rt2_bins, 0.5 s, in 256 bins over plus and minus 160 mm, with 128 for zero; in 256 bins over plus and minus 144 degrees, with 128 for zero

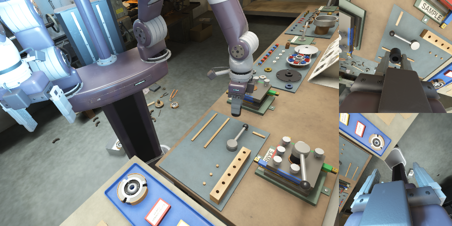R 330 -208 330, 0 0 -100, -34 -94 0, 94. L 405 330 138, 0 -1 -100, 60 -80 1, 33. Base. Camera 790 -48 613, -71 23 -67, 45 88 -16

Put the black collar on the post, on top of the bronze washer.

0 128 128 128 128 128 128 0 77 217 153 128 128 144 254 128 128 128
